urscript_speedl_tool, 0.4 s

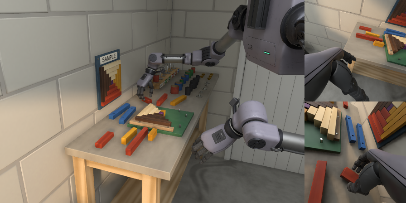R -21 513 1418, 15 98 11, -79 18 -59, 38, tips 15 20 124, 23 73 125, 5 73 125, -11 40 66, -27 37 59. L 216 457 779, 14 75 65, 95 -28 12, 96, tips 15 12 123, 26 -105 124, 5 -106 125, -16 -106 122, -40 -102 103. Base. Camera 1387, 1 36 93, 100 -2 0

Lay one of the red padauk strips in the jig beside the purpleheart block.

speedl(in_tool([-0.001, 0.005, 0.020, 0.00, 0.00, 0.00]), a=5) # right
rq_move(189) # right
set_thumb([0.000, 0.015, 0.000]) # right
set_index([-0.001, -0.013, 0.000]) # right
set_middle([0.000, -0.017, 0.000]) # right
set_ring([0.000, 0.000, 0.000]) # right
set_little([0.000, 0.000, 0.000]) # right
speedl(in_tool([0.000, 0.000, 0.000, 0.00, 0.00, 0.00]), a=5) # left
rq_move(0) # left
set_thumb([0.000, 0.000, 0.000]) # left
set_index([0.000, 0.000, 0.000]) # left
set_middle([0.000, 0.000, 0.000]) # left
set_ring([0.000, 0.000, 0.000]) # left
set_little([0.000, 0.000, 0.000]) # left
set_base([0.000, 0.000, 0.000])
